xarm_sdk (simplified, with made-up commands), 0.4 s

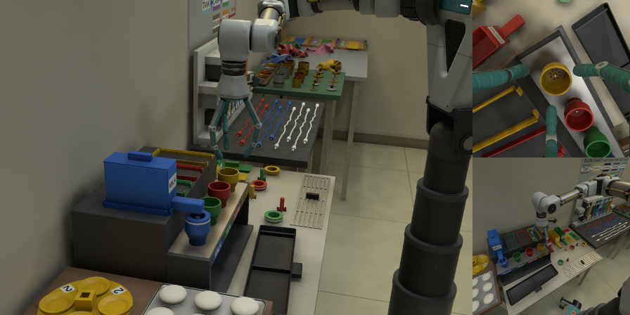R 508 -176 242, 0 1 -100, -9 100 0, 63, tips 0 -38 200, 33 19 199, -33 19 199. Base. Camera 765 1079 742, -20 -91 -37, -98 20 3
arm.set_servo_cartesian([507.9, -175.8, 242.0, 179.7, 0.1, -174.9])
arm.set_gripper_position(308)
arm.move_thumb(0.0, -38.3, 199.7)
arm.move_index(33.2, 19.0, 199.4)
arm.move_middle(-32.7, 19.0, 199.3)
base.move(0.0, 0.0, 0.0)

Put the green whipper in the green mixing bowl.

arm.set_servo_cartesian([469.8, -249.5, 211.8, 179.7, 0.1, -175.4])
arm.set_gripper_position(154)
arm.move_thumb(0.0, -19.5, 199.8)
arm.move_index(18.7, 10.4, 199.5)
arm.move_middle(-18.1, 10.3, 199.4)
